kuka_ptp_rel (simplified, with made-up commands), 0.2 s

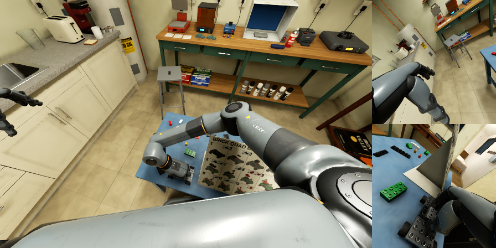R joints 66 13 -99 81 -99 98 20, 299 -6 52, 1 -1 -100, -40 -92 1, 25, tips 17 26 123, 25 68 124, 6 67 124, -13 42 57. L joints -5 55 39 128 65 -98 12, 433 471 413, 1 0 -100, -100 0 -1, 96, tips 17 13 122, 29 -106 123, 6 -107 125, -18 -107 121. Torso joints 734. Base. Head -7 55. Camera 121 -9 719, 58 -7 -81, -13 -99 0

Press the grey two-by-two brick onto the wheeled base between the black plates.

R: PTP_REL {A1 0.55, A2 0.54, A3 0.40, A4 1.22, A5 0.44, A6 0.52, A7 0.54}
R: GRIP(10.3)
R: SET_thumb({thumb_x -1.9, thumb_y -15.7, thumb_z 6.3})
R: SET_index({index_x 0.5, index_y 8.2, index_z 2.5})
R: SET_middle({middle_x 0.0, middle_y 8.6, middle_z 3.3})
L: PTP_REL {A1 -0.02, A2 -0.01, A3 0.13, A4 0.08, A5 0.07, A6 -0.08, A7 0.01}
